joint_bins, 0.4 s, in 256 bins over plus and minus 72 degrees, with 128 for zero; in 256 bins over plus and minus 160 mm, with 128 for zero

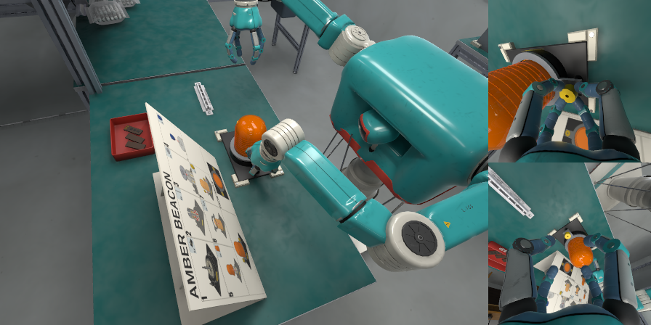R joints 101 90 -61 105 -56 99 132, 415 -323 993, 2 23 -97, -8 97 23, 60, tips 0 -37 123, 36 0 123, 0 36 123, -36 0 123. L joints 93 22 -65 81 -87 76 -162, 474 -84 807, -4 -39 -92, -55 78 -30, 20, tips 0 19 121, 19 0 123, 0 -15 121, -14 0 120. Torso joints 255. Camera 733 271 1398, -30 -51 -81, -90 42 7

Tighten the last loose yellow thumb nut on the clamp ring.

128 128 128 128 128 128 128 121 128 128 128 128 128 128 128 128 128 128 128 128 124 131 130 133 128 123 144 52 128 134 129 136 128 131 128 121 130 122 128 130 128
